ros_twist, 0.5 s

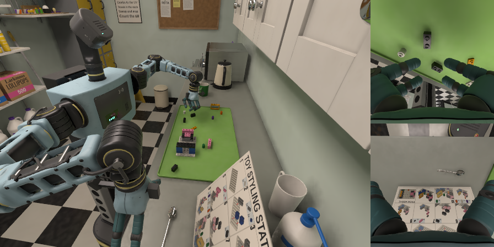R 466 -350 223, 0 0 -100, -25 97 0, 112, tips 19 -95 113, 19 94 113, -19 94 113, -19 -94 113. L 298 434 67, -10 -15 -98, 79 -61 1, 35, tips 19 26 110, 19 -25 110, -19 -25 109, -19 25 110. Base. Camera 646 -520 636, -31 77 -55, 93 37 0

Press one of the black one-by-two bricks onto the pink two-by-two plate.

right_twist: {linear: {x: 0.000, y: 0.000, z: 0.000}, angular: {x: 0.00, y: 0.00, z: 0.00}}
right_gripper: {position: 0.112}
right_thumb: {thumb_x: 0.000, thumb_y: 0.000, thumb_z: 0.000}
right_index: {index_x: 0.000, index_y: 0.000, index_z: 0.000}
right_middle: {middle_x: 0.000, middle_y: 0.000, middle_z: 0.000}
right_ring: {ring_x: 0.000, ring_y: 0.000, ring_z: 0.000}
left_twist: {linear: {x: -0.003, y: 0.010, z: -0.017}, angular: {x: 0.01, y: -0.01, z: -0.03}}
left_gripper: {position: 0.035}
left_thumb: {thumb_x: 0.000, thumb_y: 0.000, thumb_z: 0.000}
left_index: {index_x: 0.000, index_y: 0.000, index_z: 0.000}
left_middle: {middle_x: 0.000, middle_y: 0.000, middle_z: 0.000}
left_ring: {ring_x: 0.000, ring_y: 0.000, ring_z: 0.000}
cmd_vel: {linear: {x: 0.000, y: 0.000}, angular: {z: 0.000}}
